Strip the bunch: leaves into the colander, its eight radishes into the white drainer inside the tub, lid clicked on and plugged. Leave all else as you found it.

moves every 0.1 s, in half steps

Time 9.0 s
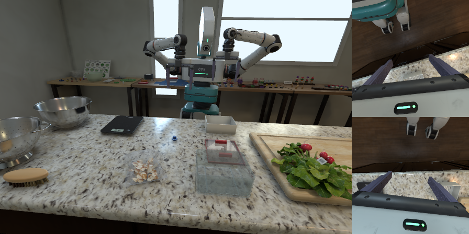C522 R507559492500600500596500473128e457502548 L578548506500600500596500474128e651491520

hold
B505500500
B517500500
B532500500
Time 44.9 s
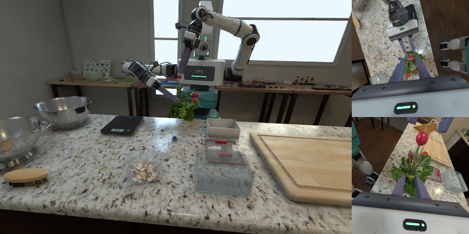C522 R505565446581557485497479402032e423533526 L506532451471595489521517596034e596484480

L492532499
L492526497500500500496
L494516499
L498504500500500500496
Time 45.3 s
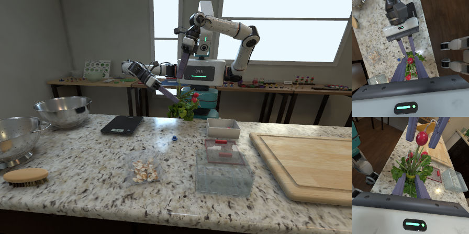C522 R505565446581557485497479402032e423533526 L505536451471595490521517596026e596486478

hold
L500498500500500500496
hold
L500500502500500500496
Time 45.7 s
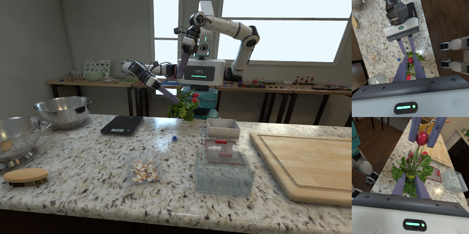C522 R505565446581557485497479402032e423533526 L505536451471595490521517596020e596486478

hold
R500498500 L500500500500500500496
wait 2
L501484504
L505470505
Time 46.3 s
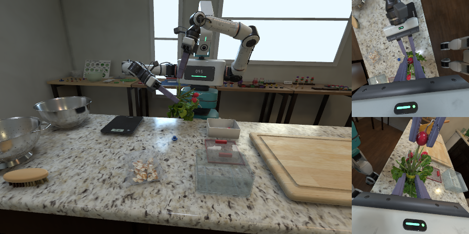C522 R505565446581557485497478402032e423533526 L505535451471595489521517596020e595486478

L516470502
L533480494502498502500e532492504
L562512476504496502500e564502492
L585538464504496502500e587518481
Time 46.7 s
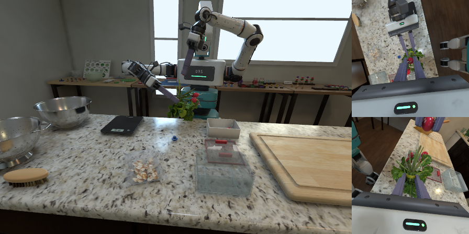C522 R505565446581557485497479402032e423533526 L513533449470595490520517597020e603485478

L594556459506496503500e596530478
L592566459506496503500e593536482
L588574461506496503500
L581580462504496502500
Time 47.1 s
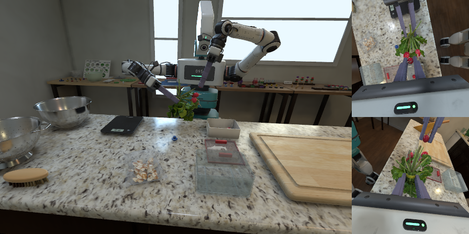C522 R505565446581557485497479402032e423532526 L533547440467594493516513598020e624493474

L575588461504494502500
L569592464506494503500
L563596466506496503500e553548497
L556602469504496502500
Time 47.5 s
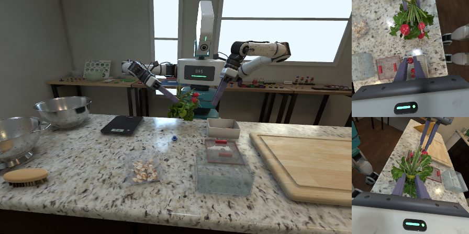C522 R505565446581557485497479402032e423533526 L549568432465594495512510599020e638505472

L539608477
L524610485502498502500
L511596493e509534491
L504576497498500500510
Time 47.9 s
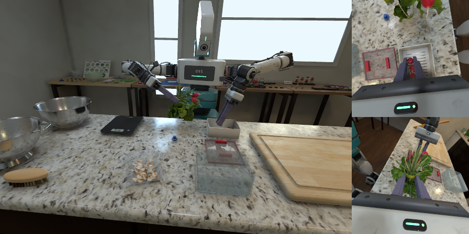C522 R505565446581557485497479402032e423533526 L555591428464593496511508599020e643515470

L500554500498500500508
L500536500
L500516498
L500504500
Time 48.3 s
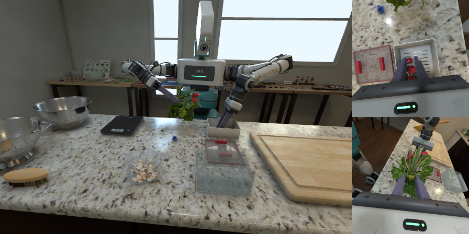C522 R505565446581557485497479402032e423533526 L555600428464593496511509599028e642518469

hold
hold
hold
hold
hold
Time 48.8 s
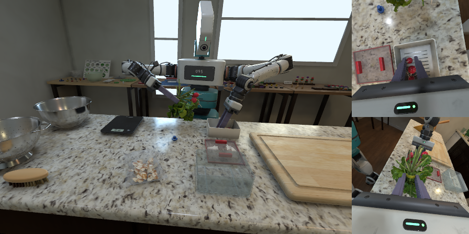C522 R505565446581557485497479402032e423533526 L555600428464593495511509599028e642518469

R502496500501498494500 L500482500
R502492500500496486500 L500462500
R502488500499492476500 L500440500
R504484501498490467500 L500428500
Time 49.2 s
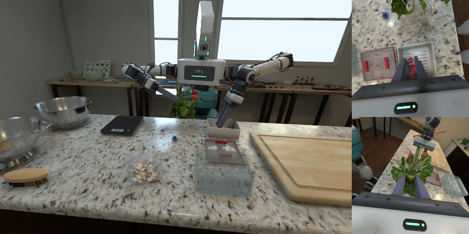C522 R505563446588546489498479402032e423536525 L555589428463593495511509599028e643516470

R504480501498490466500 L500436500e497472510
R502480500498490466500 L500456502
R504480501497488463500 L500478502
R504480501497488463500 L496492499502500500515
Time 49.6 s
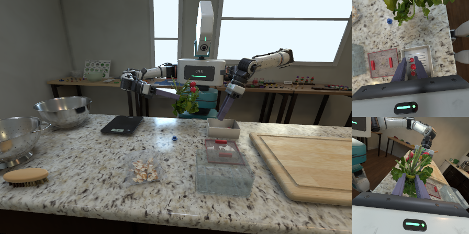C522 R506559446598520496501477403032e425546523 L555581429464593495511509599028e643511472

R504480501498490466500 L486482502503502506500
R504480501498490466500 L473464507506506513500
R504480501498488466500 L452434512513510524500
R502482500500490468500 L433408516518514533500
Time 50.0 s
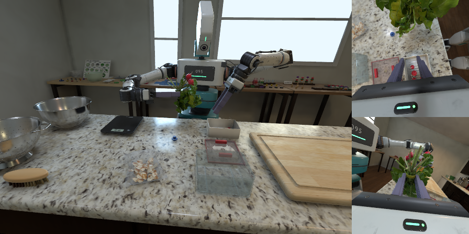C522 R507555446600494504503475403032e430555518 L547570430451587505515503599043e642512471

R502486500499492474500e520520482 L423394520519518539500e474506483
R500490502498494482500e516512486 L419386522521518541500e466506480
R500494500 L421386520519518541500e463520475
R500498500500500498500 L429396519518516536500e458540468
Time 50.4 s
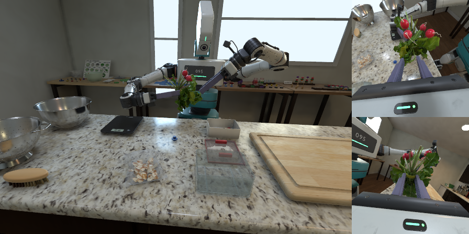C522 R507553446598483508503474403032e433559515 L529545435430567524529496596043e634515466

L448422514515512528500e463542473
L467450508512508520500e474532483
L483476504e485516490
R502500500
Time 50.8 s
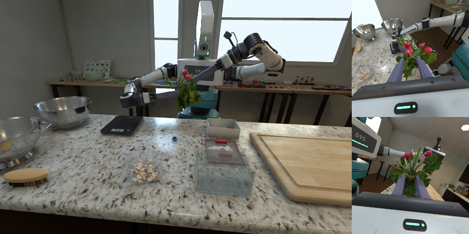C522 R506553446598483507503474403032e433559516 L523536436424557532535493593043e628521461

L500500500
hold
hold
R500498500500500498500
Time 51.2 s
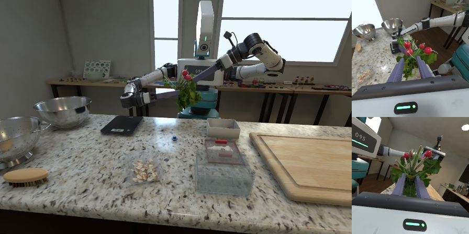C522 R507553446598483507503474403032e433559516 L523536436424557532535493594043e628521461

hold
hold
hold
hold
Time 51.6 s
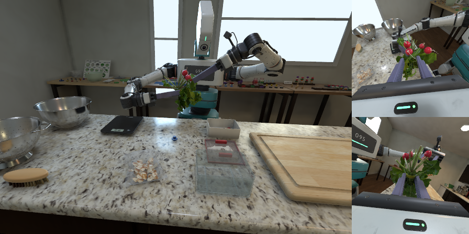C522 R507553446598482507503475403032e433559515 L523536436424557532535493594043e628521461

L490498503500500502496
L477496507
L468496510e477508491
L466498512500500498496e473510491
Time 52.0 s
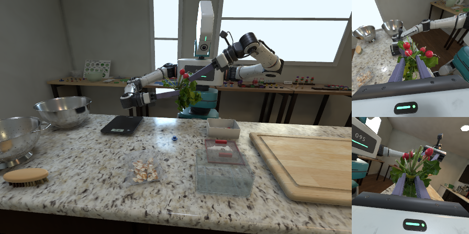C522 R507553446598482507503474403032e433559515 L518535438424556532535493594036e625522461

R500500500 L470502510e480500496
L477502509500500500496
L485504508
L493506505500502500496
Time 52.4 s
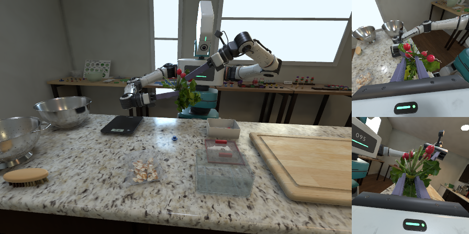C522 R506554446598482507503475403032e433559516 L514534439424556532534494594028e622521460

hold
L498508504502502500496
hold
L498508504500500498496
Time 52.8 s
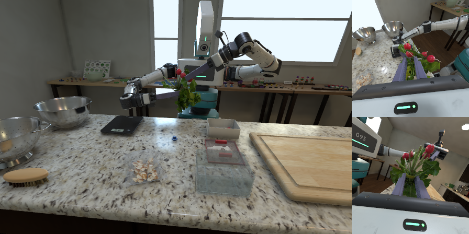C522 R506554446598483508503475403032e433559516 L514534439423556532534494594020e622522460

hold
L499508506500502498496
L499508504502502498500
L498510504502502498496
